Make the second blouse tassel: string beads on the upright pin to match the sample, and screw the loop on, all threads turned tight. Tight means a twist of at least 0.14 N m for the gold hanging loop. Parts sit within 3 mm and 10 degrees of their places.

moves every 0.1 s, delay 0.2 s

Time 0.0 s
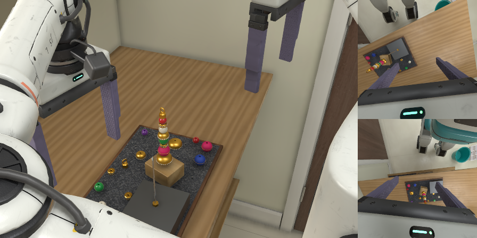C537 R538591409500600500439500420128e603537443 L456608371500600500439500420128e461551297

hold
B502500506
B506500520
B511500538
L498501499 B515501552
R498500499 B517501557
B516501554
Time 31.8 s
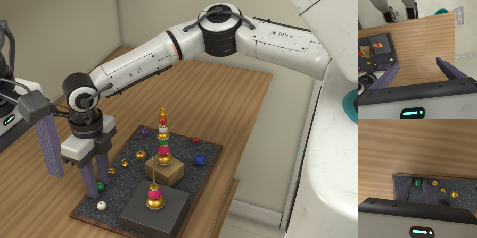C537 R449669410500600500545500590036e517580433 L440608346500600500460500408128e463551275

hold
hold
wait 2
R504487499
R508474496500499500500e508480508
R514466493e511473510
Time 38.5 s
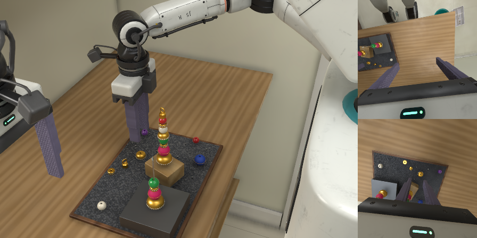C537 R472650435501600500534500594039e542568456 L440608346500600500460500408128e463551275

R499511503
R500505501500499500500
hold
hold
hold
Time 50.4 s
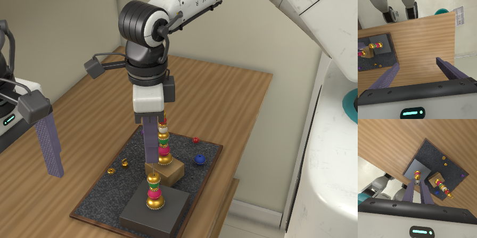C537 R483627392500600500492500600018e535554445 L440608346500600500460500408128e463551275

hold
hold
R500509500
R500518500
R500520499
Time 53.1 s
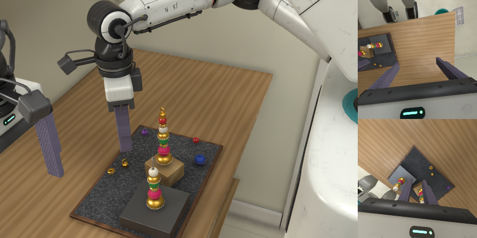C537 R466635410501600500478501598032e532561446 L440608346500600500460500408128e463551275

R479539523501495501500
R482537520501496501500
R487530513500497501500
R492521508500498501500
R496511503
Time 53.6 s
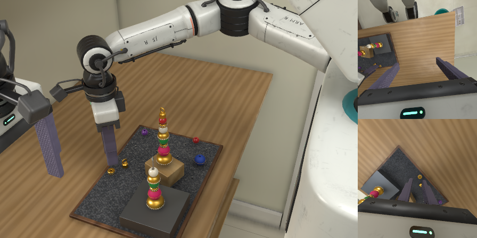C537 R455657423501600500470501595032e526574444 L440608346500600500460500408128e463551275

R499504500
hold
hold
hold
R500506500
R501512499
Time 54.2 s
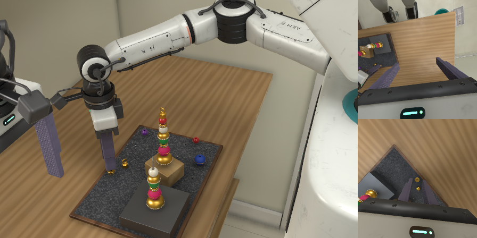C537 R454661424500600500468500595032e525578443 L440608346500600500460500408128e463551275

R501515499
R501515500
R500512500
R500508500500500500481
hold
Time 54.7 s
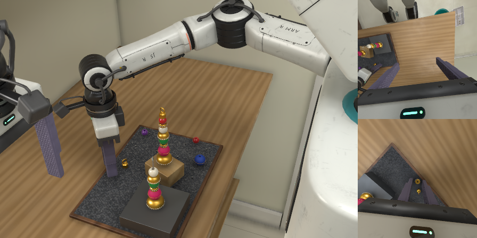C537 R454667424500600500468500595032e524581443 L440608346500600500460500408128e463551275

R500501500
hold
hold
hold
hold
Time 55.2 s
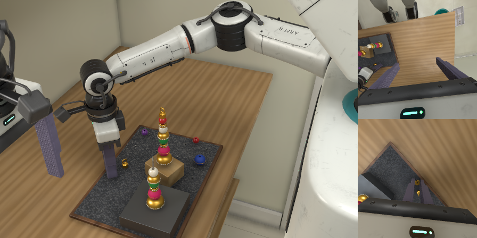C537 R454669424500600500468500595017e524582442 L440608346500600500460500408128e463551275

hold
R503488497500499500500e503488502
R507474493500497500500e506480505
R512466487500495500500e508480507
R517464481500493500500
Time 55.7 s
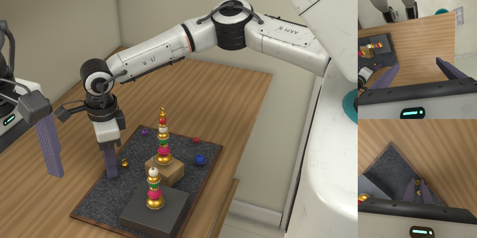C537 R455667423500600500468500595017e525580443 L440608346500600500460500408128e463551275

R519464478500492500500
R521463477500492499500
R522463476500491499500
R522463476500491499500
R522464476499491499500
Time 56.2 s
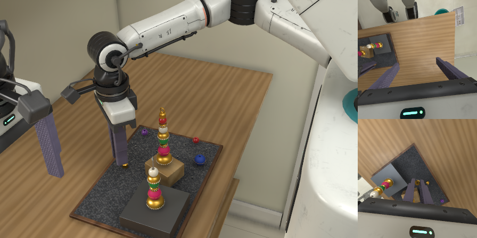C537 R464647413499600500456499590017e530568447 L440608346500600500460500408128e463551275

R523465475499490499500
R523470475500490499500
R522476476500491499500e503485496
R519486479500492499500e502488496
R514495484500494499500
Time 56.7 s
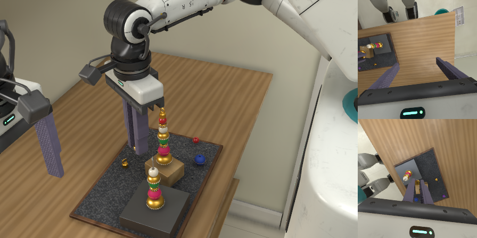C537 R476628399499600500440499580017e535558447 L440608346500600500460500408128e463551275

R508500491
R503502496499499500500
hold
hold
hold
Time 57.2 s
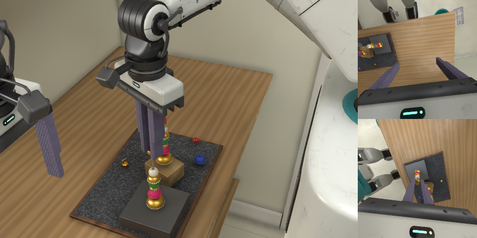C537 R483624392500600500433500574017e535555446 L440608346500600500460500408128e463551275

R500501500
R500503500
R500505500
R500505500
R500505500
R500505500
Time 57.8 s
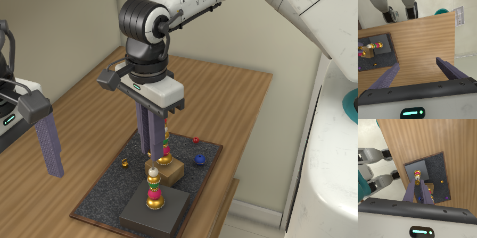C537 R483626392500600500433500574017e535556446 L440608346500600500460500408128e463551275

R500504500
hold
hold
hold
R500508500
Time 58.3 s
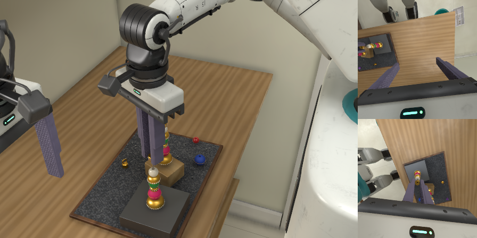C537 R483628392500600500433500574017e535557447 L440608346500600500460500408128e463551275

R500516500
R500516500
R500511500500500500515
R500506500
hold
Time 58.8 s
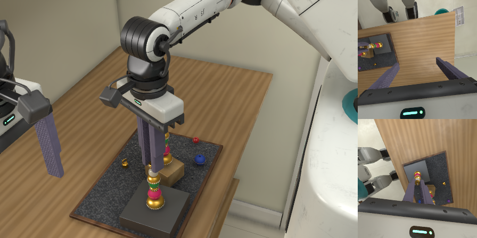C537 R483633392500600500433500574017e534559447 L440608346500600500460500408128e463551275

hold
hold
hold
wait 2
R501485502
R502471505500499500500
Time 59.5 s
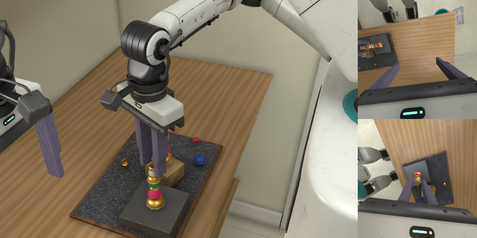C537 R483634392500600500433500574032e534560447 L440608346500600500460500408128e463551275

R505467514500497500500
R509468523500496500500
R513473533500495500500e527492515
R517479541501493499500
R519486545501492499500
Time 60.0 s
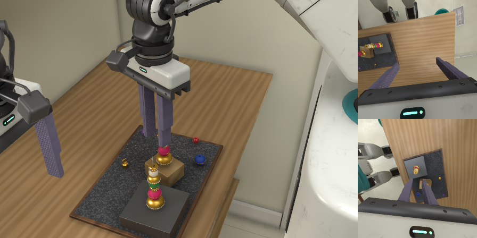C537 R486619400499600500429500571032e540555450 L440608346500600500460500408128e463551275

R518494546500492500500
R517506544500493500500
R516517540500493499500
R514529535501494499500e525517512
R512538531501495500500e524517510
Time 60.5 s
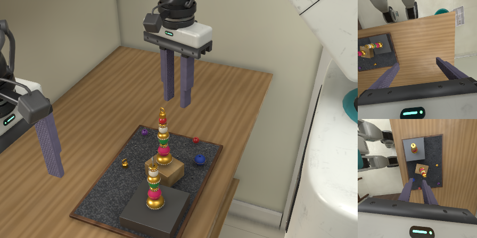C537 R496616424499600499420500560032e559559461 L440608346500600500460500408128e463551275

R510542528501495500500
R510543527500496500500
R511543526500496500500
R511543526501495500500
R509542524501496500500
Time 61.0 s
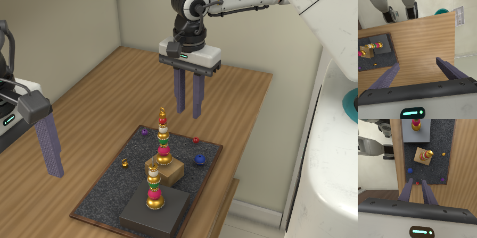C537 R502638441500600499414500552032e572570466 L440608346500600500460500408128e463551275

R508540522500497500500
R506531515500497500500
R503521509
R501511504
R500504501
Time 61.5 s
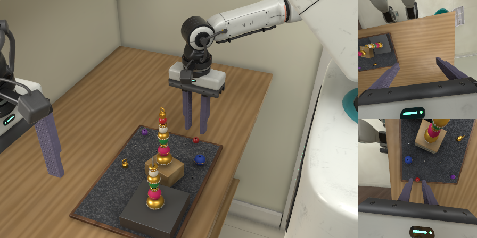C537 R507659452501600500411501545032e579578468 L440608346500600500460500408128e463551275

hold
hold
R500506499
R500512499
R500515500e499499500
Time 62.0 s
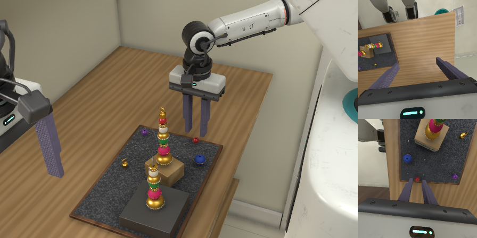C537 R507661452500600500411500545032e579579468 L440608346500600500460500408128e463551275

R500514500500500501500
R500511500
R500509500500500500482
hold
R500501500
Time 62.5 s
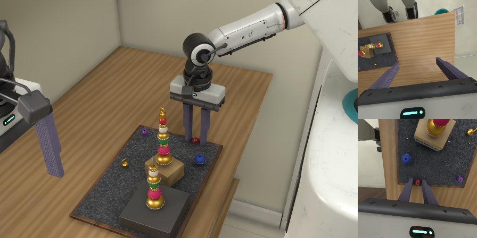C537 R507668452500600500411500545032e578580468 L440608346500600500460500408128e463551275

hold
hold
hold
R499486497500499500496
R498471494
R495461489500498500500
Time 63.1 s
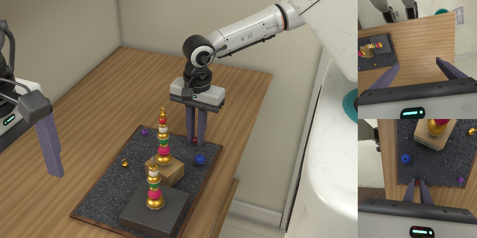C537 R507669452500600500411500545017e578581468 L440608346500600500460500408128e463551275

R493458483500497499500
R492456479500496499500
R492456477500495500500
R491456477499495500500e486481496
R491456477499496499500
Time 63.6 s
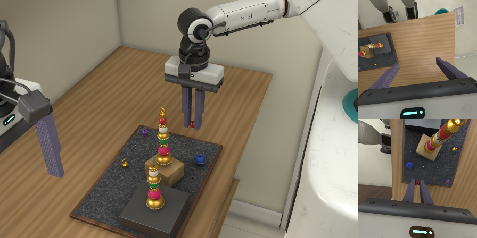C537 R504648445500600501409500541016e576575467 L440608346500600500460500408128e463551275

R491456477500496499500
R490457476500495500500
R489462473500495500500
R488469469500494500500
R486480464500493500500e473482486
